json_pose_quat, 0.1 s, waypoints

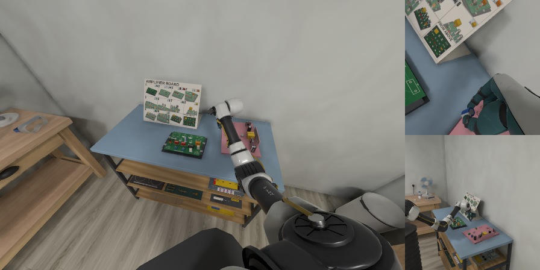R 611 -417 116, 0 0 -100, 97 -23 0, 4, tips 15 33 124, 16 58 126, 7 45 63, -10 42 56, -22 42 51. Base. Head -26 41. Camera 84 -40 636, 65 -33 -68, -44 -90 1
{"arm": {"position": [0.611, -0.417, 0.116], "rotation": [0.000, 0.784, 0.621, 0.000], "gripper": 0.004, "thumb": [0.015, 0.033, 0.124], "index": [0.016, 0.058, 0.126], "middle": [0.007, 0.045, 0.063], "ring": [-0.010, 0.042, 0.056], "little": [-0.022, 0.042, 0.051]}, "base": [0.000, 0.000, 0.000], "head": [-0.450, 0.720]}

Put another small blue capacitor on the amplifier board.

{"arm": {"position": [0.612, -0.418, 0.116], "rotation": [-0.001, 0.789, 0.614, -0.001], "gripper": 0.000, "thumb": [0.016, 0.048, 0.119], "index": [0.018, 0.043, 0.121], "ring": [-0.010, 0.043, 0.056], "little": [-0.021, 0.041, 0.051]}, "base": [0.017, 0.078, -0.077], "head": [-0.448, 0.721]}
